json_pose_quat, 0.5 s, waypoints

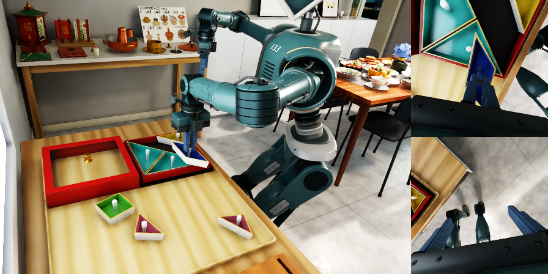R 373 -185 236, 0 0 -100, 0 -100 0, 110. L 357 259 110, -1 0 -100, -79 -61 0, 12. Base. Camera 255 1090 617, 6 -87 -49, -99 -11 8
{"right": {"position": [0.373, -0.185, 0.236], "rotation": [0.000, 1.000, 0.000, 0.000], "gripper": 0.110}, "left": {"position": [0.357, 0.259, 0.110], "rotation": [0.001, -0.898, 0.440, 0.003], "gripper": 0.012}, "base": [0.000, 0.000, 0.000]}

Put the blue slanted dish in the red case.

{"left": {"position": [0.363, 0.169, 0.103], "rotation": [0.000, -0.883, 0.469, 0.001], "gripper": 0.000}}
